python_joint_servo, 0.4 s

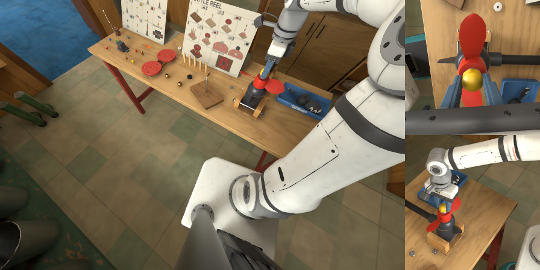R joints -13 8 104 0 69 -71, 495 104 230, -1 0 -100, 99 -10 -1, 33. Torso joints 393. Camera -20 172 602, 40 16 -90, 36 -93 0
arm.servo_j([-0.234, 0.136, 1.812, 0.001, 1.203, -1.234])
arm.gripper.move(0.033)
torso.move(0.393)

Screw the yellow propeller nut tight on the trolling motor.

arm.servo_j([-0.237, 0.140, 1.808, -0.003, 1.204, -0.243])
arm.gripper.move(0.000)
